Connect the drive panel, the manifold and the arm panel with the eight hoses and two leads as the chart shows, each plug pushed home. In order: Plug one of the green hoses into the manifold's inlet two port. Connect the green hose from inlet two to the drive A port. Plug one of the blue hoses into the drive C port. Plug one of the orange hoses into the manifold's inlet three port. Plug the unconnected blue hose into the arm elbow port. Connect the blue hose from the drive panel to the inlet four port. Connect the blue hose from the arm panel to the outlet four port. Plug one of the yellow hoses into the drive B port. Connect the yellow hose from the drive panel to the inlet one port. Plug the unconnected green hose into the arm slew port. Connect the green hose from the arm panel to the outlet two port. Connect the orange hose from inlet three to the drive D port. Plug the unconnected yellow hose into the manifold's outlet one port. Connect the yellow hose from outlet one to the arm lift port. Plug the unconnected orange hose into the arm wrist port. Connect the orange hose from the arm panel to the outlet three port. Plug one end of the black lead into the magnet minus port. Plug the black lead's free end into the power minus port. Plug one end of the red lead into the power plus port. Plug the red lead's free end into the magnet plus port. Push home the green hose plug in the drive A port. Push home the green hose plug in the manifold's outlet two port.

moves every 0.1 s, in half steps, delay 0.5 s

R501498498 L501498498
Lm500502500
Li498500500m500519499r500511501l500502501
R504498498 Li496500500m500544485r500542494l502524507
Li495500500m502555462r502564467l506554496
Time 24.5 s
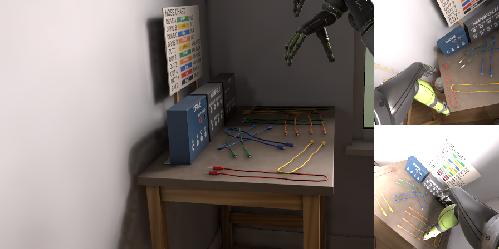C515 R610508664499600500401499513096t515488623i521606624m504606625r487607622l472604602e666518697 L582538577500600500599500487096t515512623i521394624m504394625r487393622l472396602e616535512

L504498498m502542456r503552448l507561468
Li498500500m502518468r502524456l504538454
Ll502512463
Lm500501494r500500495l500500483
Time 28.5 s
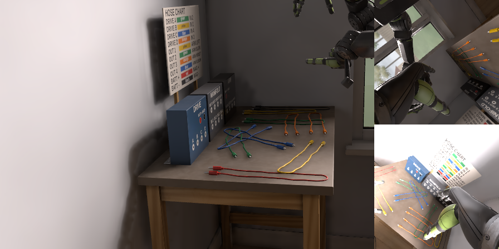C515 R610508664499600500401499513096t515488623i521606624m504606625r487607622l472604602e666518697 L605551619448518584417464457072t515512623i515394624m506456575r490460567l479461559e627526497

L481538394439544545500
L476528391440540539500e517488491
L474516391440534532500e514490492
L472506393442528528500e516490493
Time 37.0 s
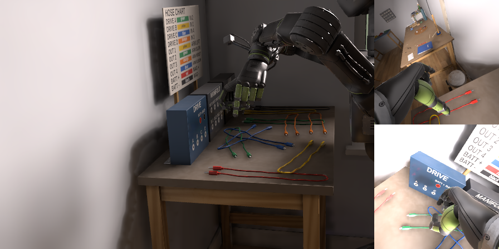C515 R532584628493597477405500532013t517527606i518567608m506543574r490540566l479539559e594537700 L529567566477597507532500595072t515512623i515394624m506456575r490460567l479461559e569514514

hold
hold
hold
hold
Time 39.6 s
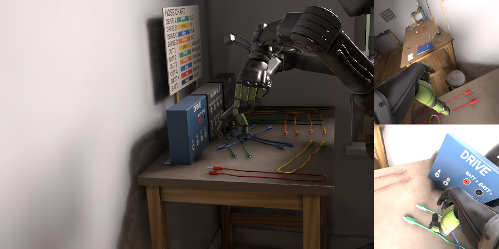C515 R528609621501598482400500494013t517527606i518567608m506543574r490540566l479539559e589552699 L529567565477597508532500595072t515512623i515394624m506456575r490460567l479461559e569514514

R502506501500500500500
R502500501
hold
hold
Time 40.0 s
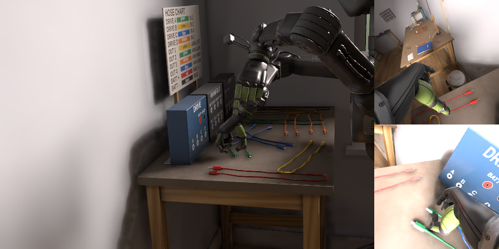C515 R526617614503598481401500486013t517527606i518567608m506543574r490540566l479539559e586558694 L529567565477597508532500595072t515512623i515394624m506456575r490460567l479461559e569514514

Rt500502500i500498500
Rt500505500i500495500
hold
Ri500495500
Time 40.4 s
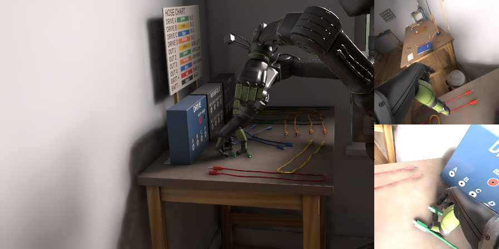C515 R526620614503598481401500485013t517527606i518567608m506543574r490540566l479539559e585559694 L529567565477597508532500595072t515512623i515394624m506456575r490460567l479461559e569514514

Ri500495500
Rt500501500i500495500
Rt500497500i501495500
Rt500496500i501495500
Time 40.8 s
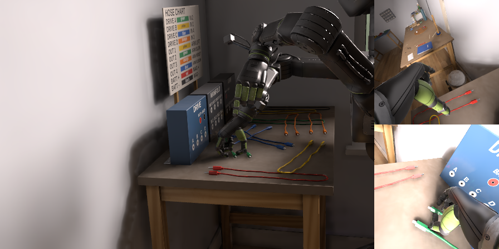C515 R527620614503598481401500485011t517529606i518566608m506543574r490540566l479539559e585559694 L529567565477597508532500595072t515512623i515394624m506456575r490460567l479461559e569514514

Ri501494499
Ri500494499
Rt500504499i500497498
Rt501511496i501493495m500500497r500500497l500500498
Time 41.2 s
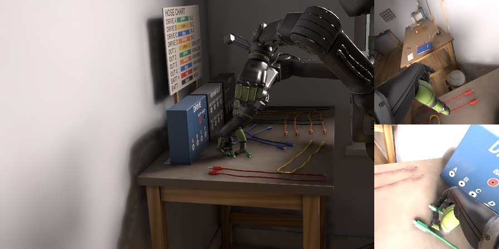C515 R527620614503598481401500485004t517532606i518560608m506543574r490540566l479539559e585559694 L529567565477597508532500595072t515512623i515394624m506456575r490460567l479461559e569514514

Rt502516493i503489491
Ri503487491m500500497r500500497l501500497
Rt501510495i503489493m500500498r500500498l501500498
R502498501502500501500t500503498i501495497m500500501r500501500l501500500
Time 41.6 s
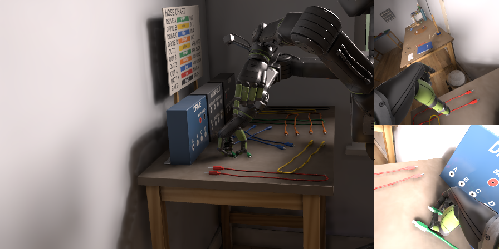C515 R526620614503598481401500485005t517528606i519554608m506543574r490540566l479539559e585559694 L529567565477597508532500595072t515512623i515394624m506456575r490460567l479461559e569514514

R502498501504500500500t499498501i500501500r500500502l500500502
R502498501502500501500t500496500i500502499r500500502
R502500501497500501500t499494500i499503500
Ri500503500
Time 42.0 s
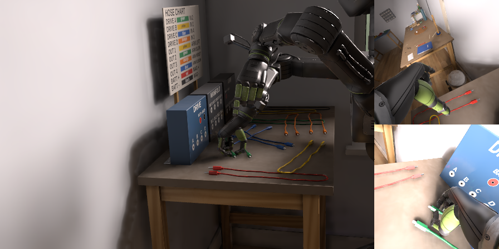C515 R526620614503598481401500485001t518533606i519555608m506543571r490540563l479539557e585559694 L529567565477597508532500595072t515512623i515394624m506456575r490460567l479461559e569514514

Rt500498500i500503500
Rt500503500i499505500m500500501r500500501
Ri499504500m500500502l500500501
Rr500500501
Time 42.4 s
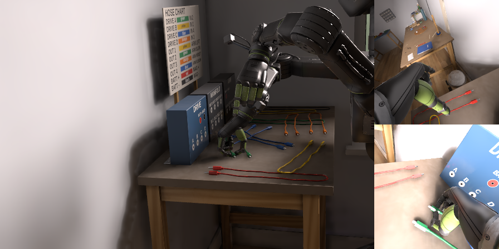C515 R526620614502598483401500485003t518532607i519556608m506543572r490540564l479539558e585559693 L529567565477597508532500595072t515512623i515394624m506456575r490460567l479461559e569514514

Rr500500501
hold
Rt500505500i501495500
hold
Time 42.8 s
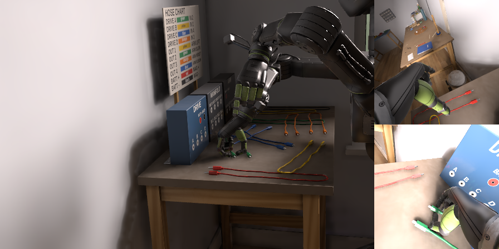C515 R526620614503598481401500485009t517528606i518560608m506543572r490540565l479539558e585559693 L529567565477597508532500595072t515512623i515394624m506456575r490460567l479461559e569514514

Ri501495500
Rt500498500i500499499
Rt501503497i501494496m500500499r500500499l500500499
Rt502510494i502489493m500500497r500500497l500500497
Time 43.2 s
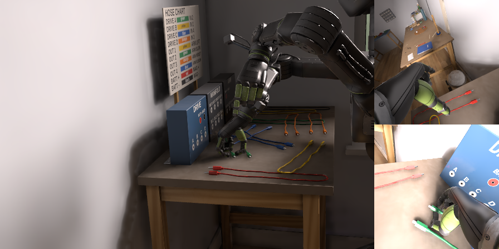C515 R526620614503598481401500485007t517531606i518563608m506543574r490540566l479539559e585559693 L529567565477597508532500595072t515512623i515394624m506456575r490460567l479461559e569514514

Rt502514492i503487492l501500497
Ri502488494m500500497r500500497
Rt501514493i502487493m500500497r500500497l501501498
Rm500500497l501501498
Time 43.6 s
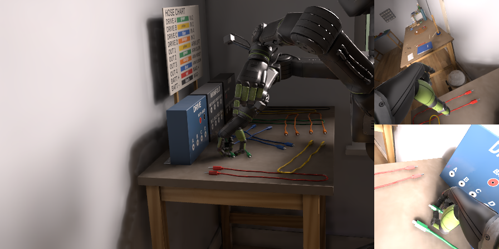C515 R526620614502598481401500485002t517534607i519559608m506543574r490540566l479539559e585559693 L529567565477597508532500595072t515512623i515394624m506456575r490460567l479461559e569514514

Ri501487493m500500497r500500497l500500498
Rm500500497r500500497l500500498
hold
Rt503514492m500500497r500501498l500501498
